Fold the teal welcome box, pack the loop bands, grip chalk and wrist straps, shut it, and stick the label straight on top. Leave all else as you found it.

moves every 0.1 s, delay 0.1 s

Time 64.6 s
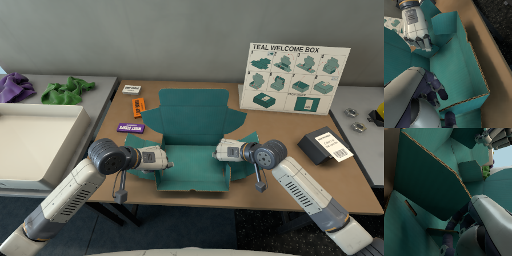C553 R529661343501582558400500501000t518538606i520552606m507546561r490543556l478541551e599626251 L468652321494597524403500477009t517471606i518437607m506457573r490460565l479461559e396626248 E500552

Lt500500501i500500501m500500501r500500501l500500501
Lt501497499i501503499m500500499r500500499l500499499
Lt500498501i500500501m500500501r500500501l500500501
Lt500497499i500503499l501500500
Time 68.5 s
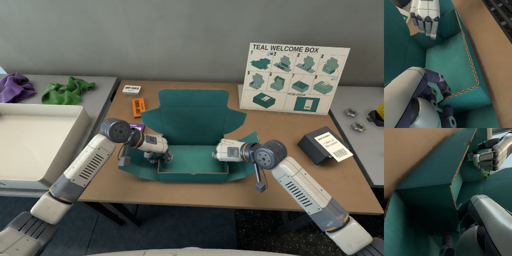C552 R529661343501581558400500501000t517537607i519553606m507546562r490543556l478541551e599626252 L468660334503600494403501476000t517460605i523447607m506455563r490457556l479459550e403626265 E500552

Rm500499500
Rt500497500i500504500m500499501 L499508500497500500500
Ri500504500
Rt500497500m500499502
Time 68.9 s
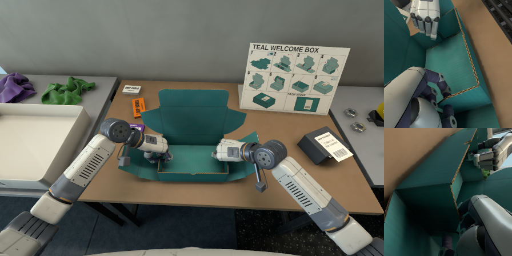C552 R529661343501582558400500502000t517535607i519555606m507546561r490543556l478541551e599626252 L468660334503600494403501477000t518460605i523447607m506455563r490457556l479459550e403626265 E500552

Rt500499500
Rt500497500i499504501m500499503r500499502l500499501
Ri499504501m500499509r500499504l500499503
Rm500499509r500497505l501497504
Ri499502501m499500513r500499506l501499505
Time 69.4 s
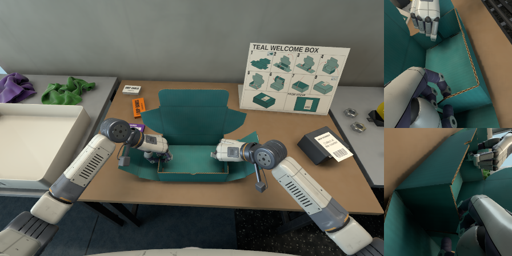C552 R529661343501581558400500502007t517531607i518561607m507544564r490542558l478541552e599626252 L468660334503600494403502477000t518460605i522447607m506455563r490457556l479459550e403626265 E500552

Rt500497500i499504501m499500512
R501502503i499504500m499502511r500500504l500500503
R501497503t500495500i500505500m500502511
R502484504m500502510l500500502
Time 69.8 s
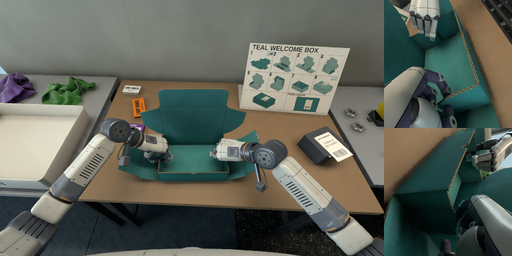C552 R529660343501581558400500501011t517529607i517565608m506543572r490541564l479539557e599626252 L468660334503600494403501477000t518460605i522447607m506455563r490457556l479459550e403626266 E500552

R501470504t499495500i499505500
R500461503m500499501
R499462501t499496500i499504500m500498496
R501468501498500501500r500500501e502495511
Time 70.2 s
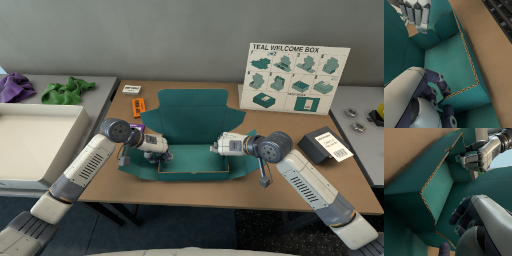C552 R529650343501581558400500502020t517523607i517571608m506544582r491540565l479539559e601624255 L468660333503600494403502477000t518460605i522447607m506455563r490457556l479459550e403626265 E500552

R503474501495499502500t500497500i500503500
R505478500492499503500m500501496
R508479499489499503500t500497500i500502500
R510481498485498505500
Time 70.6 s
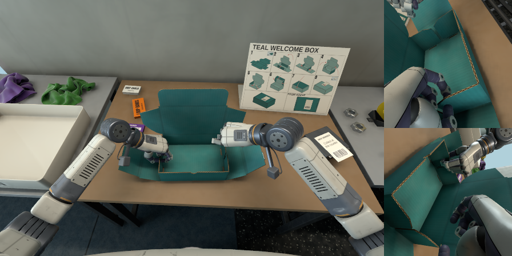C552 R530638343499585553400498501024t516520607i516575608m506543577r491540566l479539559e603622260 L468660334503600494403502477000t518460605i522447607m506455563r490457556l479459550e403626265 E500552

R513482498482498506500t499497500i499503499
R516484498479497507500
R517487498476497508500t499497501i499503501
R519490497474497509500
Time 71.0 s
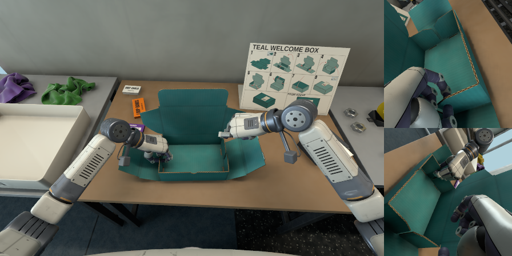C552 R535631340490594533400490499029t516517607i516578607m506544575r491540566l479539559e606617266 L468660334503600494403502477000t518460605i522447607m506455563r490457556l479459550e403626265 E500552

R518493497475497508500t500498501
R512496498483498505500
hold
hold
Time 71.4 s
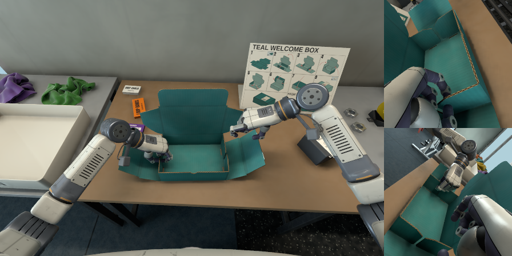C552 R541628338480598502402480500032t515515608i516579609m506544575r491540566l479539559e607613272 L468660333503600494403501477000t518460605i522447607m506455563r490457556l479459550e403626265 E500552

R499501501500500500500
hold
Rt500500501i500501502
Rt501496507i500507509m500500511r499499505l501499501
Rt502487514i502516515m499509532r499501525l502497513
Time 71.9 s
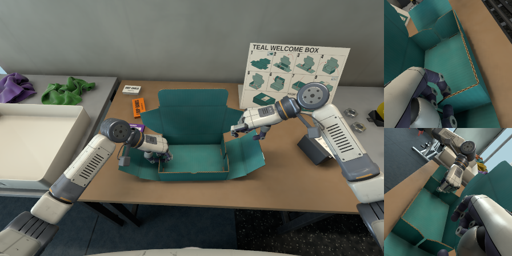C552 R541628337479598500402479501032t516514608i516579609m506544575r491540566l479539559e607613272 L468660334503600494403502477000t518460605i522447607m506455563r490457556l479459550e403626265 E500552

Rt499479513i503519512m498538546r496527550l499509538
Rt498480507i505514505m498559536r496556548l493541546
Rt499488502i504506502m499551517r498556527l491565527
Ri503503500m500524501r501536505l492552505
